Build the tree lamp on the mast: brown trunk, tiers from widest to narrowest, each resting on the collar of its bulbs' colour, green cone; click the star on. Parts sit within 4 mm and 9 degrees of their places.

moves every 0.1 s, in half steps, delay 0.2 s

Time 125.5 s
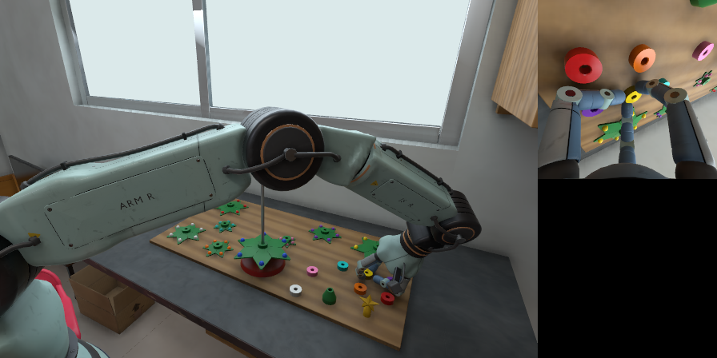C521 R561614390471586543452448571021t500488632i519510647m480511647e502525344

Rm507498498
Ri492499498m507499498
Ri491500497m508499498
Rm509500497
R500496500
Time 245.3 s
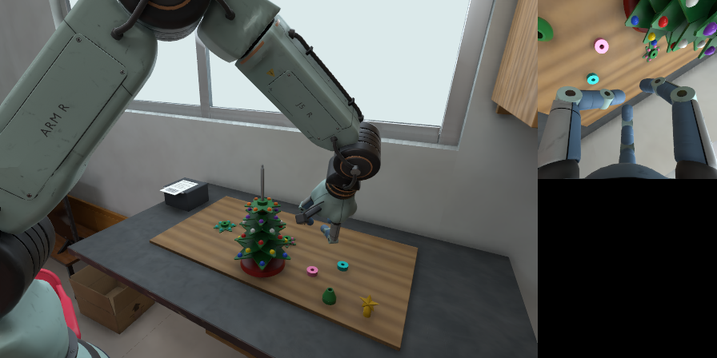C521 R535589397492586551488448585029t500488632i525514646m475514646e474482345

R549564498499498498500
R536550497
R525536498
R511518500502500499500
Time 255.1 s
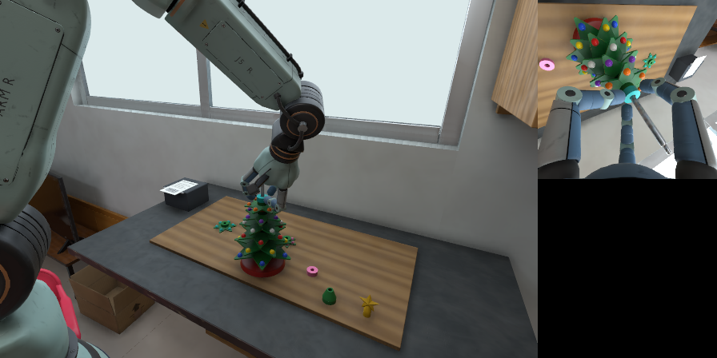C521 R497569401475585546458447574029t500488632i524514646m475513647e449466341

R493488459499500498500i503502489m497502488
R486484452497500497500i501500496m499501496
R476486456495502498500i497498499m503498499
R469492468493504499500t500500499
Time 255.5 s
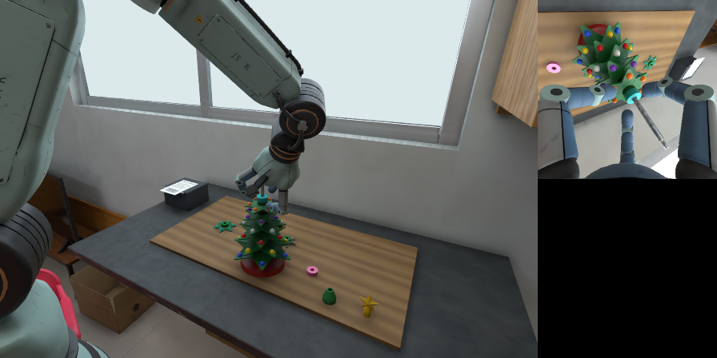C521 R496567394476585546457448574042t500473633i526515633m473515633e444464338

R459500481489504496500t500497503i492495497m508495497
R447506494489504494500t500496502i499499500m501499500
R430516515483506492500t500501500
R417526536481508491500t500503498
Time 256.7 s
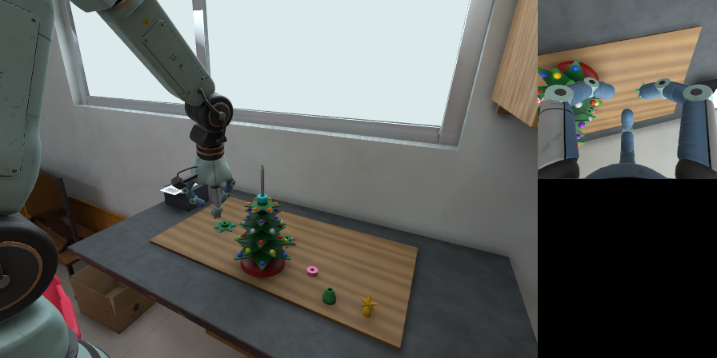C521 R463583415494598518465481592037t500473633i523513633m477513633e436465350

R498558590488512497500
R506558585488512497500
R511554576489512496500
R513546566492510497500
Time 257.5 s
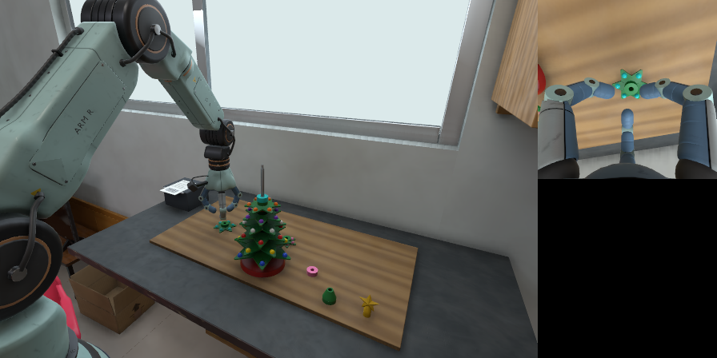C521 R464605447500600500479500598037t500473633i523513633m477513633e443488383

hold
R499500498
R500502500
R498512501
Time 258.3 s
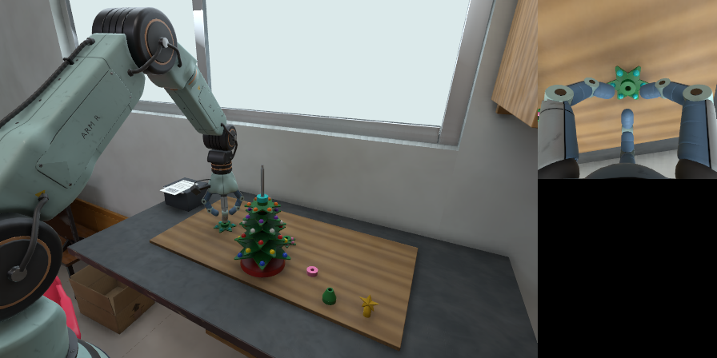C521 R464610448500600500481500598037t500473633i523513633m477513633e444491386

R500520500
R500510500
hold
hold
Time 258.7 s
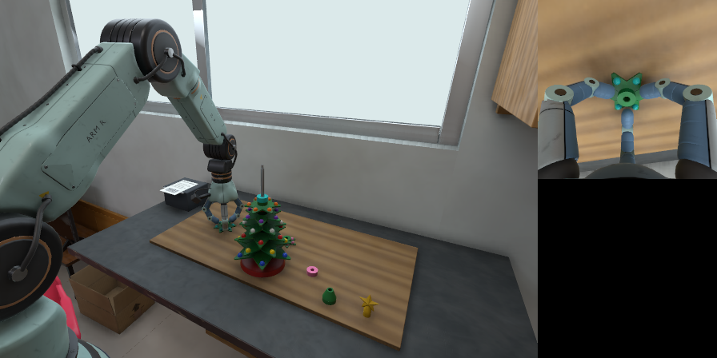C521 R464615449500600500481500598037t500473633i523513633m477513633e445494387

hold
Rt500505500i496498500m504497500
hold
Ri495498500m505497500
Rt500503500i495498500m505498500
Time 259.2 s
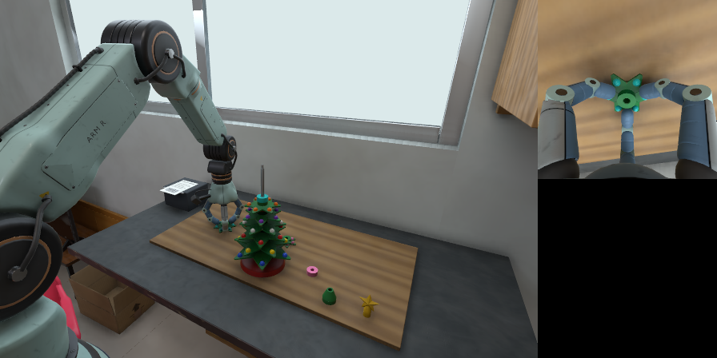C521 R464615448500600500481500598031t500477633i521512633m479512633e445494387

Rt500503500i496498500m505498500
Rt500503500i496497500m505497500
Rt500504500i496497500m505497500
Rt500500499i499499499m501499499
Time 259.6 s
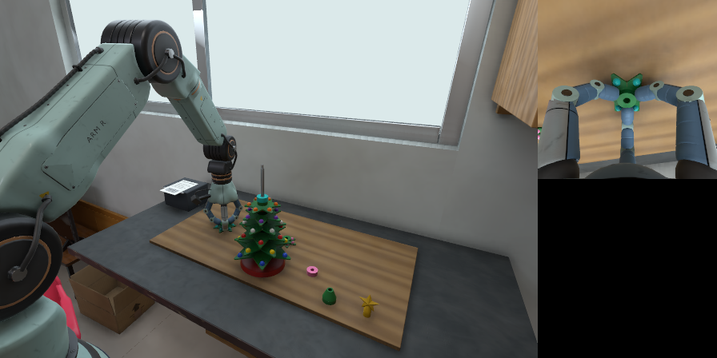C521 R464615448500600500481500598022t500480633i516510633m484509633e445494387

Rt500502498i496498497m504498497
Rt500505496i493496494m507496494
Rt500506496i491495494m509495493
Ri492496495
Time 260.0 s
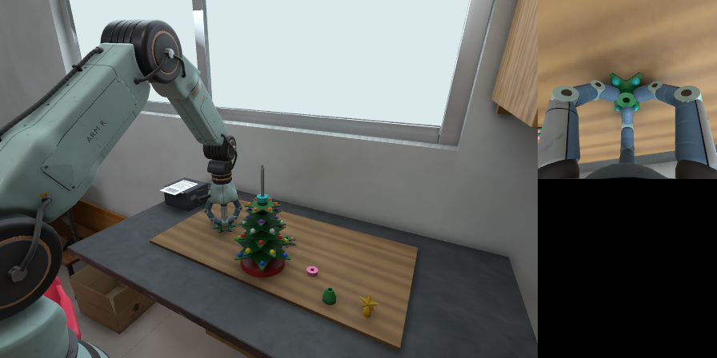C521 R464615448500600500481500598020t500481632i515508632m486509632e445494387

Rm508495495
hold
hold
R500496500
R500492500
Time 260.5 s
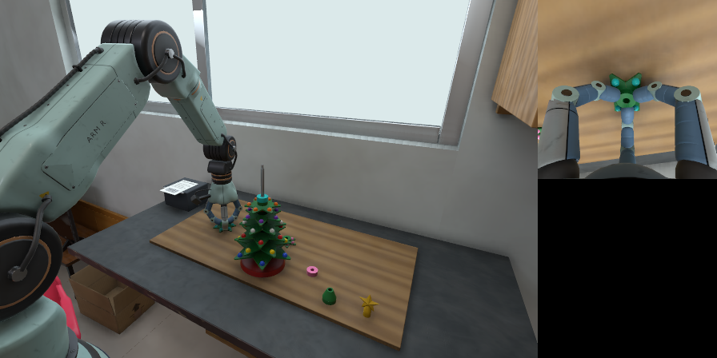C521 R464615448500600500481500598019t500481632i515508631m486508632e445494387

R500480500
R502466499
R505446496
R509430490
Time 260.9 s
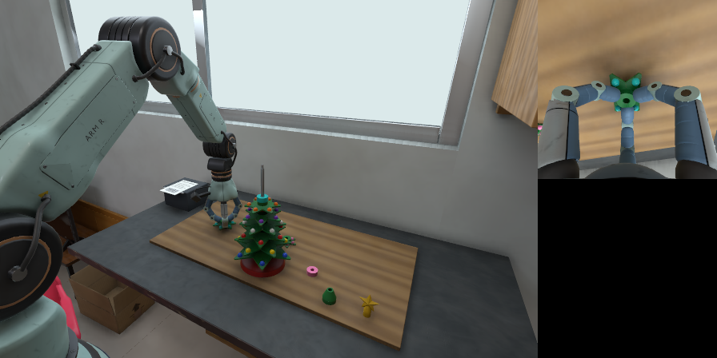C521 R464611448500600500480500598019t500481632i515508631m486508632e444492386

R514414483500498500500
R518408477500496500500
R524404470500496500500
R529408466498496501500
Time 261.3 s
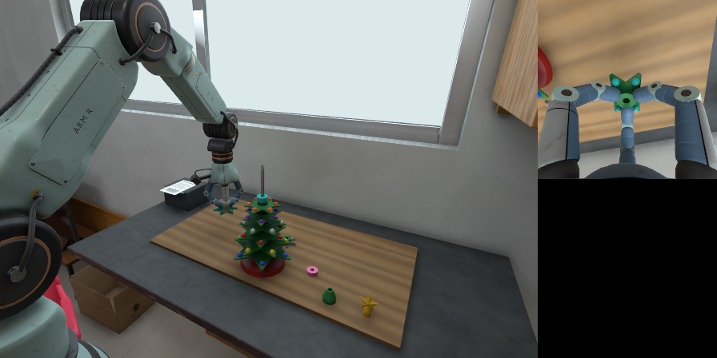C521 R467593445500600501479500598019t500481632i515508631m486508632e442482377

R531410460498494501500
R534414457498492501500
R538418453498492501500
R541420449499492498500
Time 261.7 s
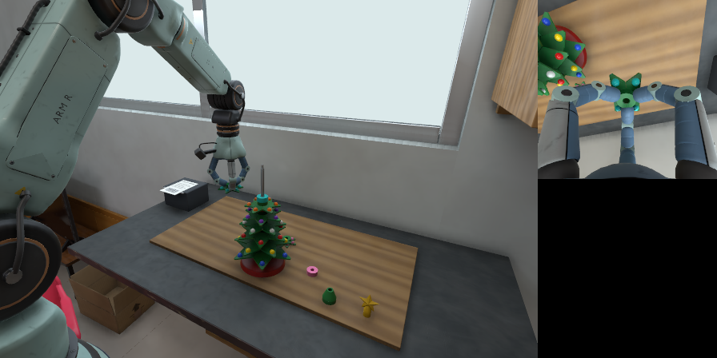C521 R473576438500600500475500597019t500481632i515508631m486508632e441475368

R541424445499490498500
R543426442498488501500
R544432441498488501500
R547436438498488501500
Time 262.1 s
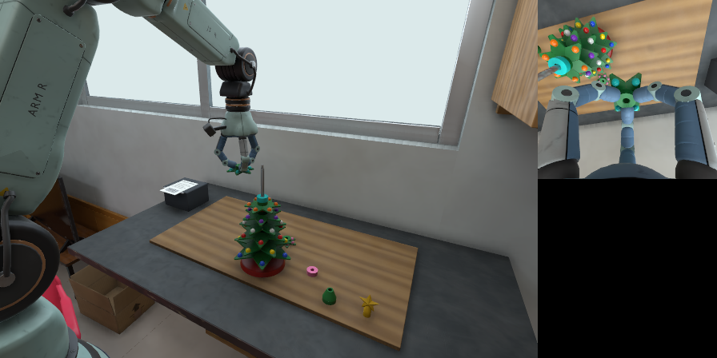C521 R483557424500600500468500595019t500481632i515508631m486508632e439468354

R546450436498486501500
R543464438499486498500
R533484451499488498500
R520500465500492500500
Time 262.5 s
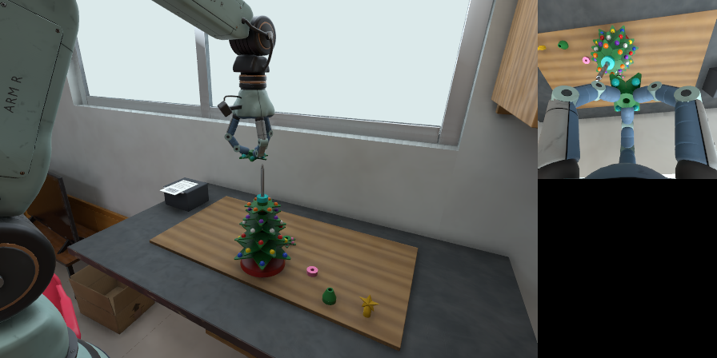C521 R493546411500600500458500591019t500481632i515508631m486508632e438464346

R512508477
R507508486500498500500
R503506492
Rm508494495
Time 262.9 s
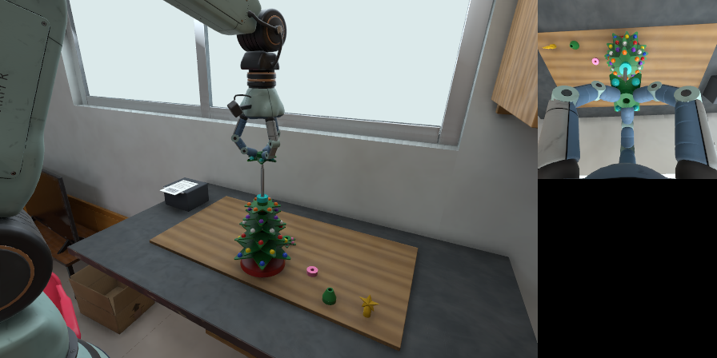C521 R496546405500600501454500589019t500481632i515508631m486508632e438464343

R498500501497500499500
hold
R500500500500500500500
hold
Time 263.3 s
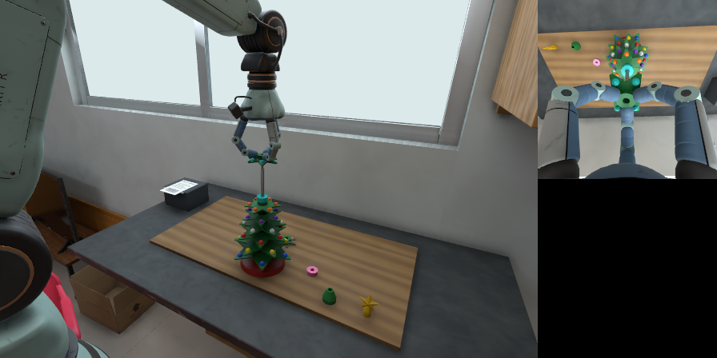C521 R496547405501600499454501589019t500481632i515508631m486508632e438464343

hold
hold
R500502500
R500506500
R500510500
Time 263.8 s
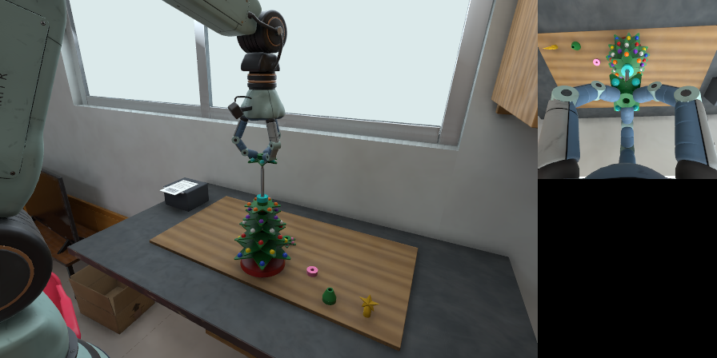C521 R496547405500600500454500589019t500481632i515508631m486508632e438464343

R498510501
R498510501
R500512500
R502512499
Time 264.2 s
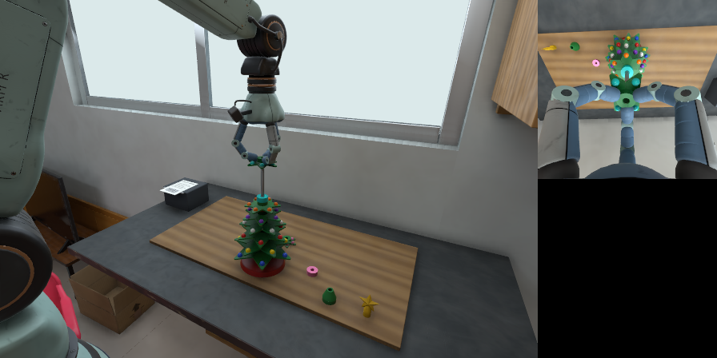C521 R495549405500600500454500589019t500481632i515508631m486508632e438464344

R500510500
R500510500
R500510500
R500506500
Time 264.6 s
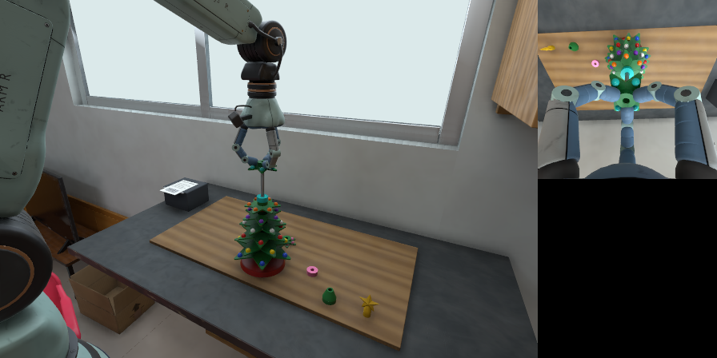C521 R496552405500600500454500589019t500481632i515508631m486508632e438464344

hold
hold
R500522500i493496496m508494493
R500544500
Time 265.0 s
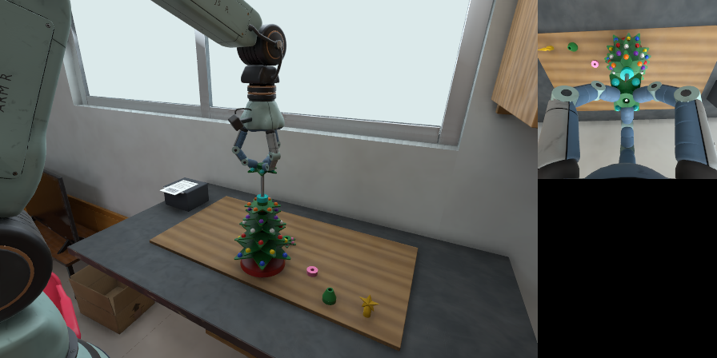C521 R496552405500600500454500589019t500481632i515508631m486508632e438464344

R500560500
R500564500
R499552498
R499532498
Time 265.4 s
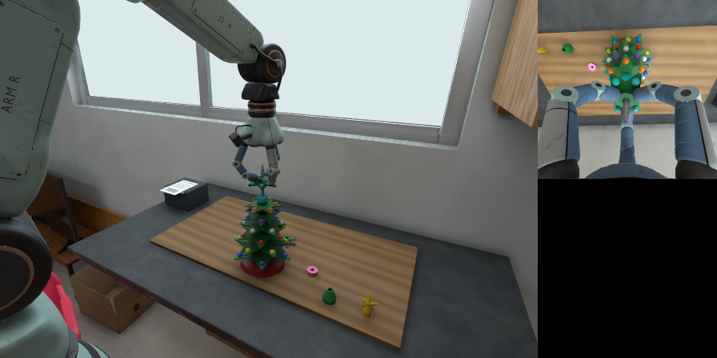C521 R496564405500600500454500589019t500481632i515508631m486508632e441466347

R500514500
hold
hold
hold
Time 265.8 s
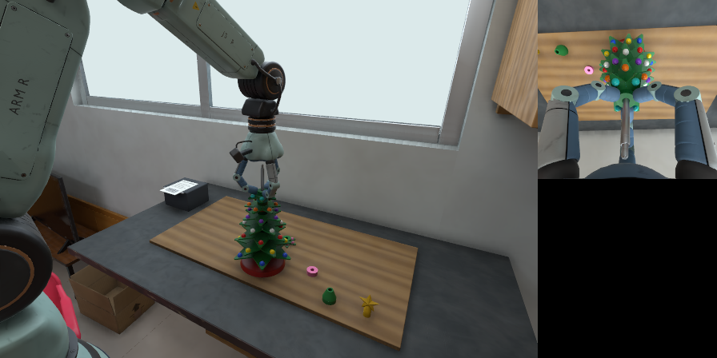C521 R496568405500600500454500589019t500481632i515508631m486508632e442466348

Rt500503499i497498498m504497497
Rt500499500i499500500m501500500
Rt500498500i502501500m498501500
Rt500496500i504502500m496502500
Rt500493501i507504500m492505500
Rt500494500
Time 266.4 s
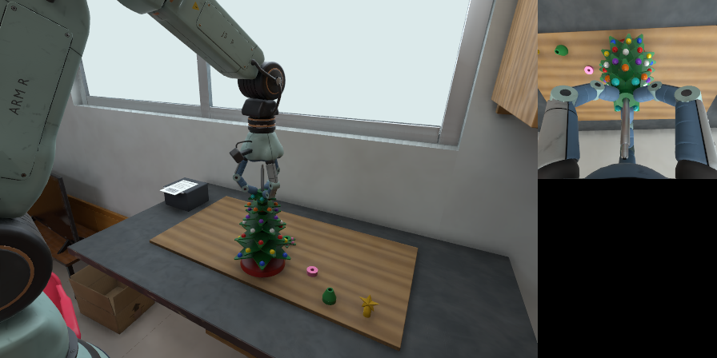C521 R496568405500600500454500589022t500479632i516509632m484509632e442466348

Rt500497500
hold
hold
hold
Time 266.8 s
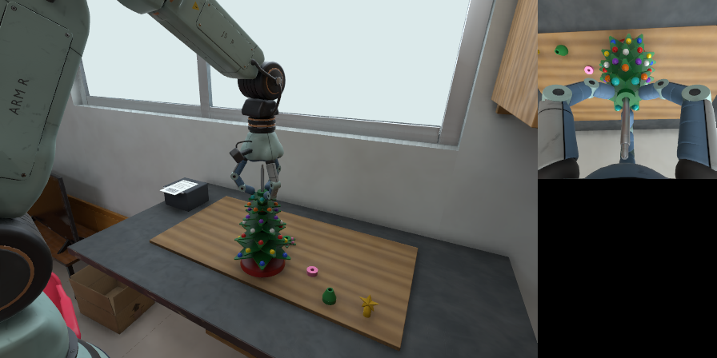C521 R496568405500600500454500589036t500473632i522513632m477513632e442466348

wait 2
R503492492
R509482485
R514478477500498500500
R519482472500496500500
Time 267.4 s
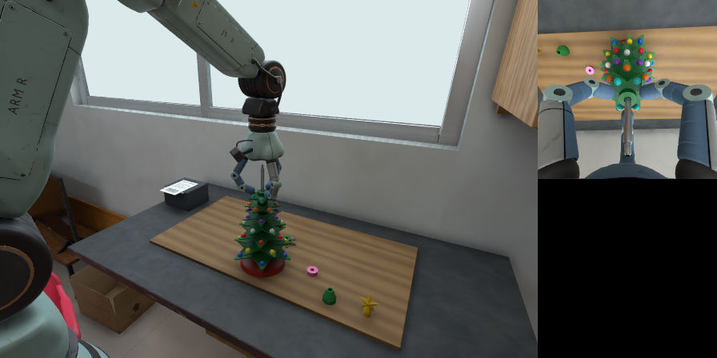C521 R496567403500600500454500589037t500473632i523513632m477513632e442466347

R523490468500494500500
R524502465500490500500
R529520461500486500500
R536540458500482500500
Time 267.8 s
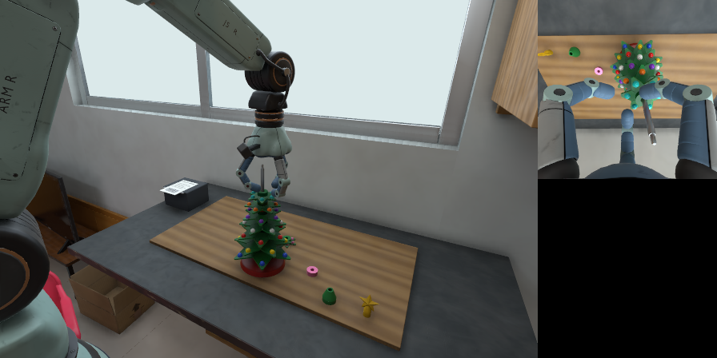C521 R501565396500600500450500587037t500473632i523513632m477513632e442465344

R541562465500478500500
R545580474500476500500
R545588487500476500500
R544588496500476500500
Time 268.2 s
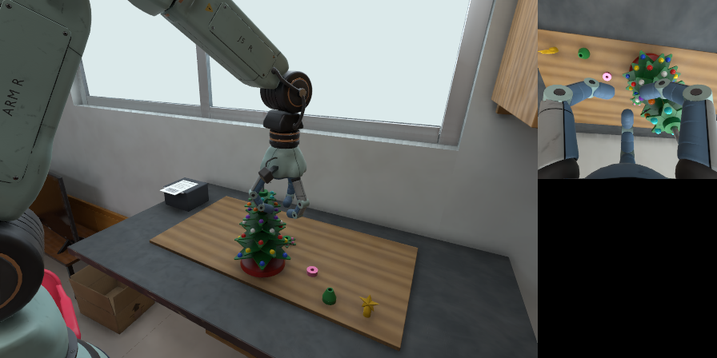C521 R510577389500600500437500578037t500473632i523513632m477513632e449468347

R545588509500476500500
R545582518499478498500
R543574523499482498500
R537562525502484499500
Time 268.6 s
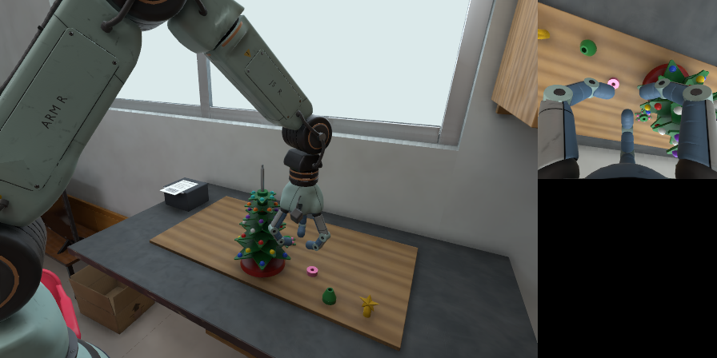C521 R519596390499600500425500566037t500473632i523513632m477513632e463478354

R527546521502488499500
R520530515501492497500
R510514509
R503504503
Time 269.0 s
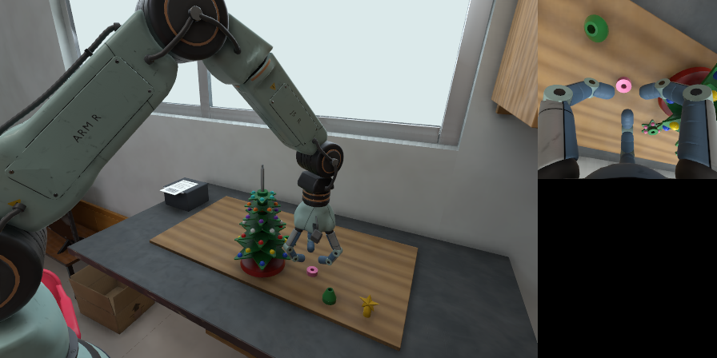C521 R526607394500600500419500558037t500473632i523513632m477513632e471487359

hold
hold
R500512500
R500526500
R500536500
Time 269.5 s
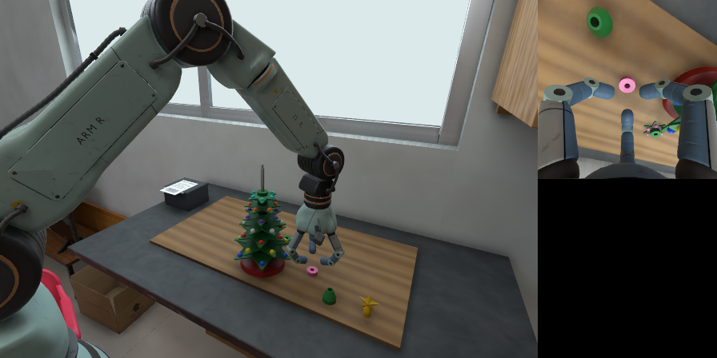C521 R527607395500600500419500558037t500473632i523513632m477513632e472488360

R500536500
R499530498
R499520498
hold
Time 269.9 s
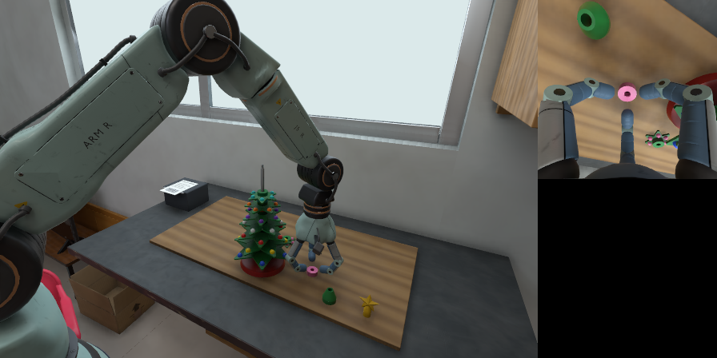C521 R527615395500600500419500558037t500473632i523513632m477513632e474491361

hold
R501500502
hold
Rt500506500i496498500m504498500
